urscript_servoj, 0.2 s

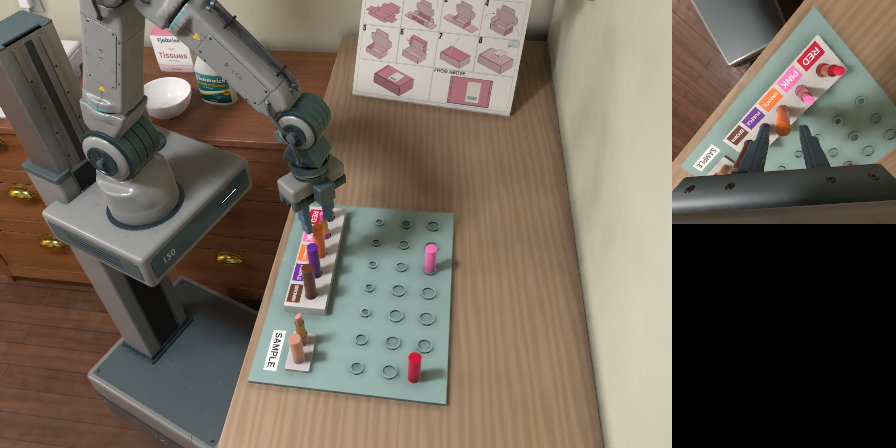R joints -8 14 0 120 0 46 28, 463 62 125, 1 1 -100, 34 94 1, 37. Torso joints 515. Camera 927 -548 912, -39 57 -72, 86 51 -6
servoj([-0.1416, 0.2431, 0.0078, 2.0956, 0.0064, 0.7956, 0.4965])
rq_move(169)
set_torso([0.515])

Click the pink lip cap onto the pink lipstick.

servoj([-0.1515, 0.2512, 0.0112, 1.9827, 0.0045, 0.9016, 0.5113])
